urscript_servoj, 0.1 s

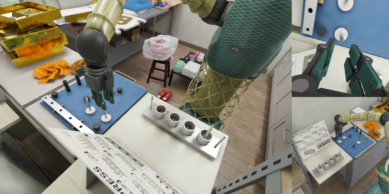R joints 119 30 42 77 -56 -68 -66, 895 -266 144, -1 0 -100, -100 -9 1, 30. Torso joints 698. Camera 1092 81 567, -56 -42 -72, -65 76 7
servoj([2.0755, 0.5211, 0.7315, 1.3447, -0.9760, -1.1842, -1.1505])
rq_move(187)
set_torso([0.698])

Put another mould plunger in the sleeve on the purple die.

servoj([2.0554, 0.5237, 0.7416, 1.3406, -0.9899, -1.1782, -1.1463])
rq_move(196)
